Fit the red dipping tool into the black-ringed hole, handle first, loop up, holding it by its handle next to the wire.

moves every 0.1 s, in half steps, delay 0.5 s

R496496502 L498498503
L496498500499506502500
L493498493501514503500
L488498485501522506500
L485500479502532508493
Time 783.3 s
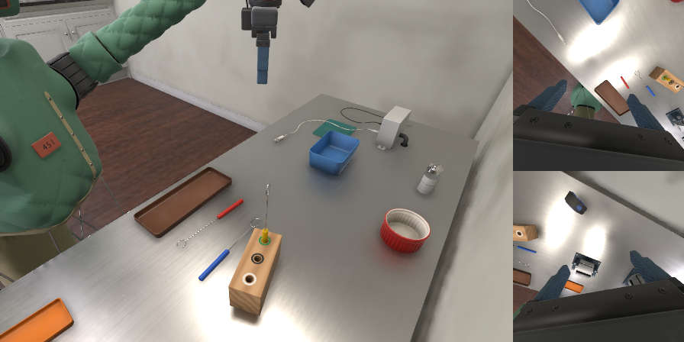C537 R479563247500600500497500400110e355530231 L507556408500600500497500400110e461520524

L480504475501536510500
L479508473502538511493
L481510474504538509500e525516457
L479510473504538509493e525514454
L479514473505538508500e525516454
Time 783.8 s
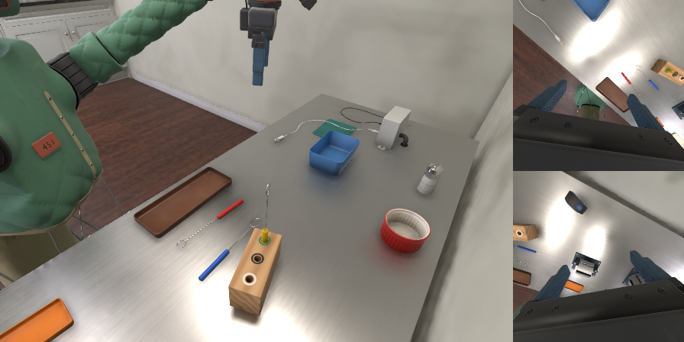C537 R479563247500600500497500400110e355530231 L505556404495600501479500402103e464521521

L479516473505538508492e522512450
L481520471506538509500e514500448
L481520471506536509493e503478443
L479522470507536507500e502478444
L479522470506536506493e507488445
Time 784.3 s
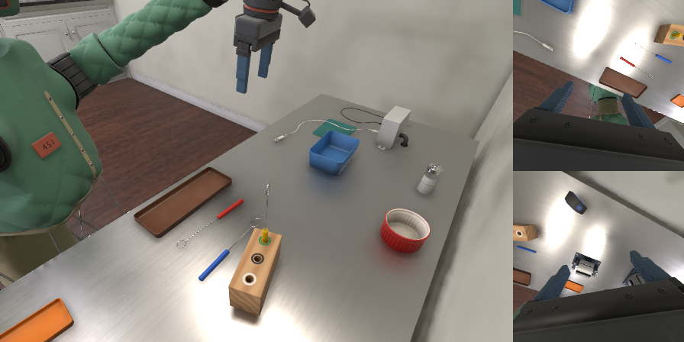C537 R479563247500600500497500400110e355530231 L501560396488599508447500415081e469525513

R498496503 L479528470507538507500e509494442
L482528472508538505492e500480441
L482532472508538505500e499480438
L482532472507538504493e509500442
L482534472508538503500e507500440
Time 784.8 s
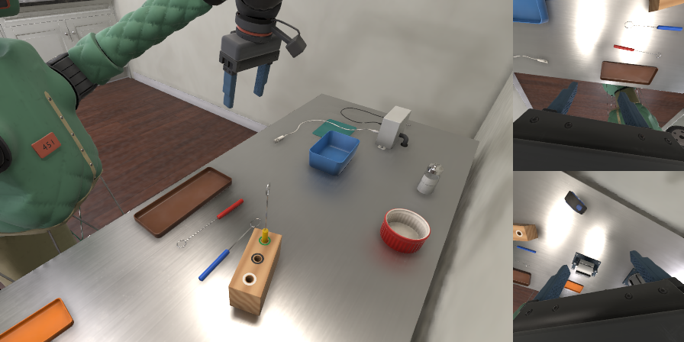C537 R479563247500600500497500400110e355530231 L496566389486597517424500435067e469521501

L484534473509536501492e499486435
L484534473511536502500e500492436
L484536473510538504493e510512440
L486540474509538501500e505506439
L486542477509538501500e492486438
